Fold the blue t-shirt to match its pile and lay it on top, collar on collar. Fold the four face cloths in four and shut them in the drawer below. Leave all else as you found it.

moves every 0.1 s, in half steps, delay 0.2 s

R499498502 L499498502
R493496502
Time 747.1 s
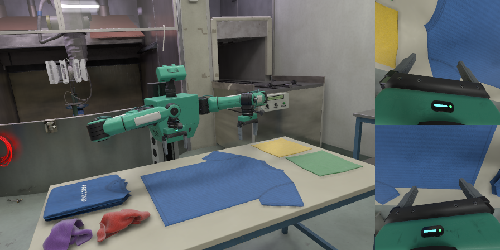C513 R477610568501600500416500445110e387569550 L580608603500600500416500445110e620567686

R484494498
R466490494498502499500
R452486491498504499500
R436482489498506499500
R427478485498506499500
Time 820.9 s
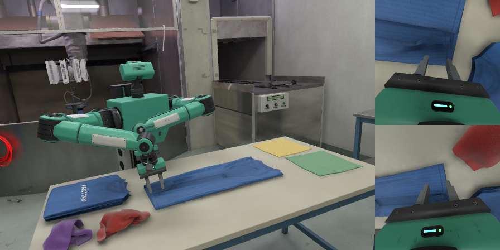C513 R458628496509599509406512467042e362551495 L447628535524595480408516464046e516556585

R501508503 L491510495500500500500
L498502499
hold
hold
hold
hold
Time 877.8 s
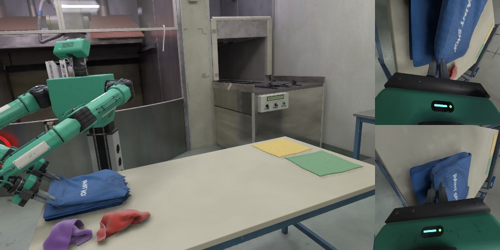C513 R334626533567570525565428525008e217567563 L351626487564570533565428526007e377551529

R502510501 L501508503
L503504503
R501500503
hold
hold
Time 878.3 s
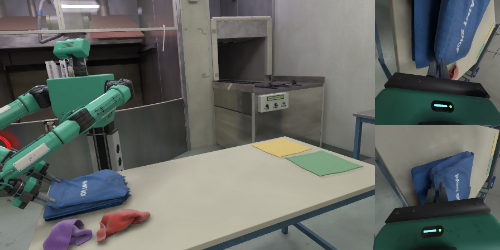C513 R333628533567570526565428525008e217568563 L351628487564569533565428526007e376553530

hold
hold
R501498503500500500532 L503498503502500501533
hold
hold
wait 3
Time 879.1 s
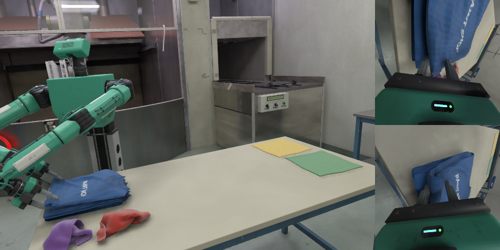C513 R333628533567570526565428525040e217568563 L351628487563569534565428525040e376553530

hold
hold
L502496505
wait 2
L503498503
hold
L501498503
R496498499499500502500 L496496500497500503500
R489496496498500506500 L488496498495500507500
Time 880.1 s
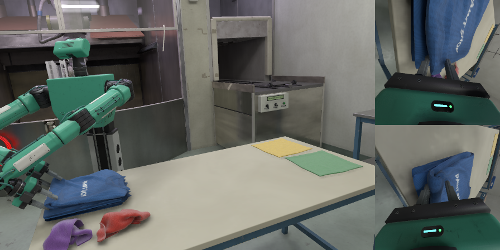C513 R333628533567570526565428525040e217568563 L351628487563569534565428525040e376553530

R479494492495500513500e495472490 L480492490496500511500
R471492491494500517500 L473490488494500517500
R467488490492500521500 L471488485492500522500
R469488491491500524500 L475486482490500526500
R476486491490498526500 L479484481490500526500
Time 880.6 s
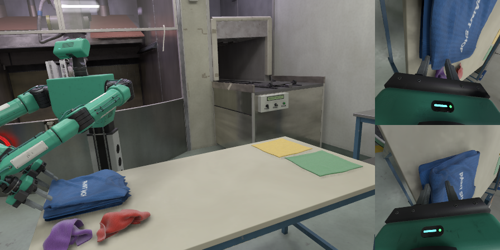C513 R327627530558578522573438528040e215561561 L345627484554578530573438528040e376550529

R479484492490498526500 L486482482490500526500e531476486
R481482493490500526500 L491480479490500526500e537474486
R484480496491500524500 L494476476490500526500e542472490
R490474498491500524500 L501468475489500528500
R496464499490500526500 L508458473490500526500
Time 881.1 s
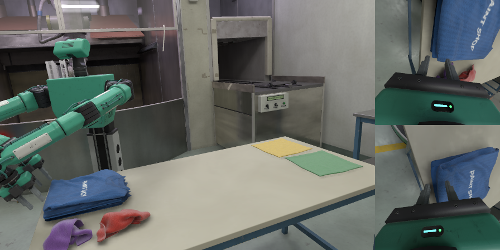C513 R321623528538591515585459533040e217551557 L340622477534592522586460533040e387543525

R502452501490500526500 L517450472491498524500
R507440505491500524500 L521442472491498524500
R511436506491500524500 L526438471492500522500
R514434508492498522500e545446466 L527438474492500521500
R521436508493498519500e542446469 L532442478494500517500
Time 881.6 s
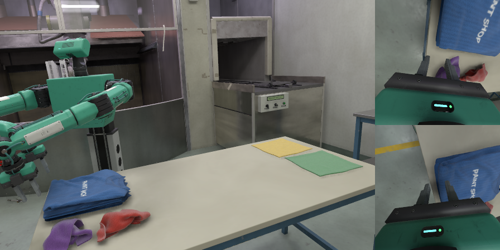C513 R321609528516598506592483535040e223539549 L344608469512598513592484536040e405534523

R528440511494500515500 L539442483495500513500
R535444515496500511500 L545446489496500509500e549474506
R540448517496500509500 L549448495497500507500e550468508
R540458517497500507500 L547458501499500508500
R537468516500500506500 L542466501500500506500
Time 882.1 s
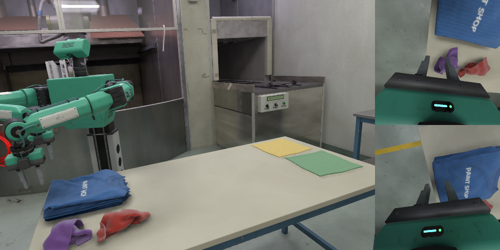C513 R329594531503600501593497536040e235526542 L355594464500600509593497536040e421526524

R525476512 L532476501499500504500
R516484508499500502500 L520484503
R507492505
hold
hold
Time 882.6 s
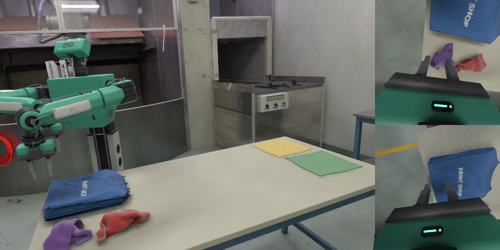C513 R335588533500600500593500536040e243522538 L362588464497600508593500536040e429524526

hold
L501498503
hold
hold
R499498504
L497498501
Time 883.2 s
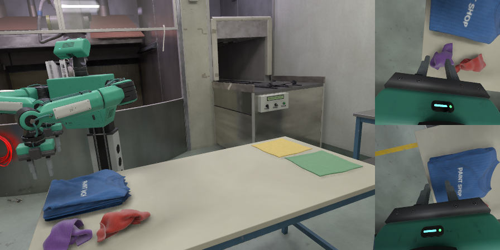C513 R335588533500600500593500536040e243522538 L362588464497600508593500536040e429524526

hold
R499500502
hold
L503496503500498500500
L509496504500494500500
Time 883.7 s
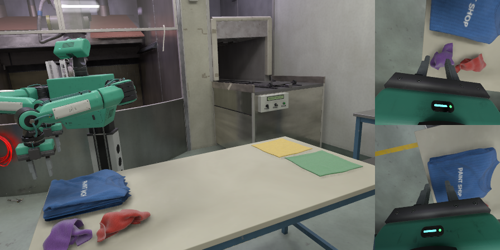C513 R335588533500600500593500536040e243522539 L362588464497600508593500536040e429524526

L518496503500486500500
L527496502498478499500
L536494501498472499500
L542494501499466497500e525494507
L547494501499464497500e525490507
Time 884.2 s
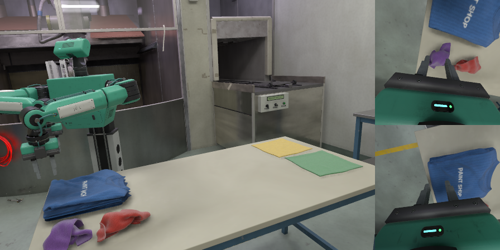C513 R335588533500600500593500536040e243522539 L367588464496600507587500550040e434523528

L546494502499462497500e530494511
L546494502499462497500e528496511
L546494502499462497500
L546492502499464497500
L547494501501464498500
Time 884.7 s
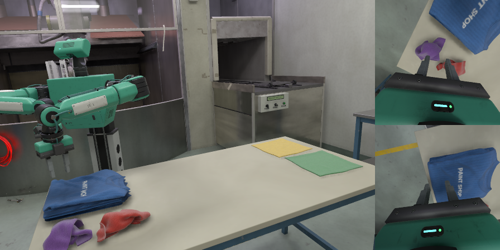C513 R335588533500600500593500536040e243522539 L380587464496600504564499577040e444521531

L547494501501462498500
L546494502499462497500
L546494502499462497500e523490513
L546494502499462497500
L547492501499462497500
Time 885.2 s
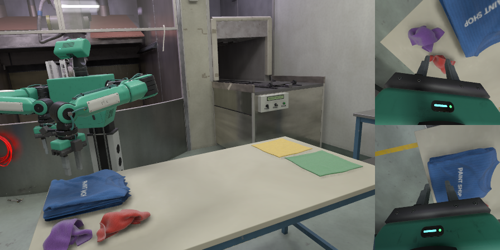C513 R335588533500600500593500536040e243522539 L393586464496600503533498594040e452519535

L546492502499464497500
L546494502499464497500
L546494502499462497500
L546494502499462497500
L546494502499462497500
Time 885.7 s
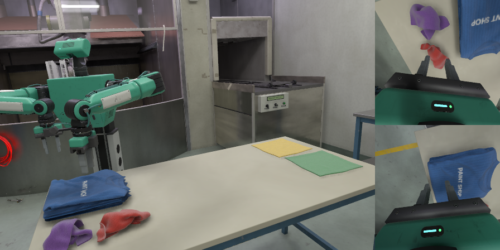C513 R335588533500600500593500536040e243522539 L406584464498600501498499600040e460518540

L542494501499466497500e512494509
L538494502501470498500e508492507
L527494502501476498500
L518496503501484498500
L512496502499490497500
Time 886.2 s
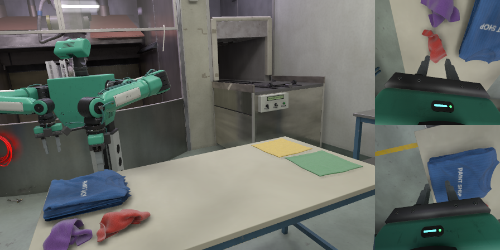C513 R335588534500600500593500536040e243522539 L417583464499600500468500595040e464517543

hold
hold
hold
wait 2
L495496502
hold
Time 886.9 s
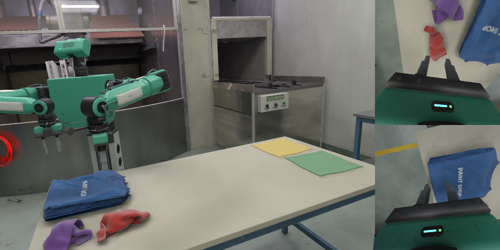C513 R335588533500600500593500536040e243522539 L419583463500600500464500593040e465517544

hold
hold
R500498496500494500500
R502500488500488500500
R506500479500482500500
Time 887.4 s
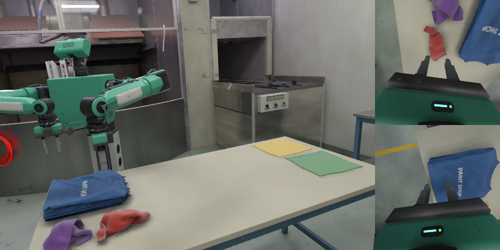C513 R335588533500600500593500538040e243522538 L418583463500600500464500593040e465517544

R509502471500476500500
R512502464499468497500
R514502458499464497500
R515502454500462500500
R515504454500460500500
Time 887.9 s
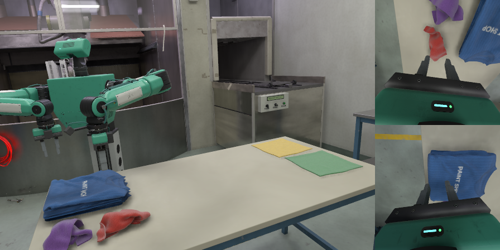C513 R338589524500600500580500559040e246524537 L418583463500600500464500593040e465517544

R515504454498460499500
R515504454498462499500
R513502454498462499500
R513502454498460499500
R513502454500460500500
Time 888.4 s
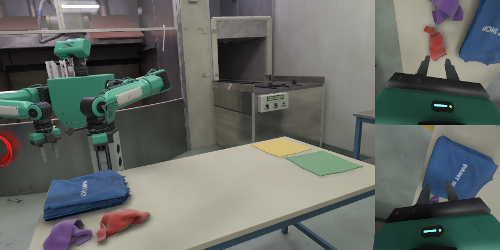C513 R343591511500600500553500585040e253526535 L418583463500600500464500593040e465517544

R515504454501462498500
R515504454499462497500
R513502454498460499500
R513502454498460499500
R515504454498462499500
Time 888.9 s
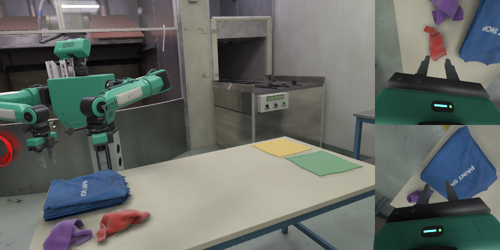C513 R347592498500600500519500598040e261528533 L418583463500600500464500593040e465517544

R515504454498462499500
R514502456500462500500
R510502461500466500500
R510502467498470499500
R507500477498478499500
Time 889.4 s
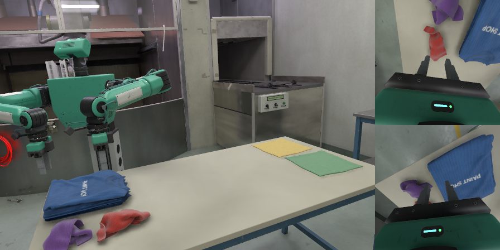C513 R351593485500600501484499599040e270530531 L418583463500600500464500593040e465517544

R503500486498486499500
R500498494
R500498500
hold
hold
